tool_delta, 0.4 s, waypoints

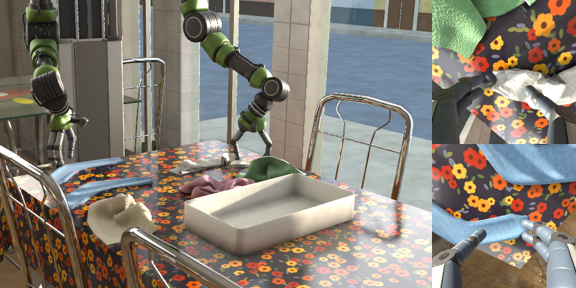R -445 541 1811, 1 100 -2, -24 -2 -97, 59, tips 0 -39 145, 12 38 147, -12 38 147. L 124 581 1991, 0 100 0, -100 0 9, 70, tips 0 44 146, 12 -43 147, -12 -43 146. Base. Camera 1391, 0 26 97, 100 -2 0

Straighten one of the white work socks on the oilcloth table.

R500500500500500500499t500500500i500500500m500500501 L502508509500500501500t500500500i500499500m500500500 B500500500
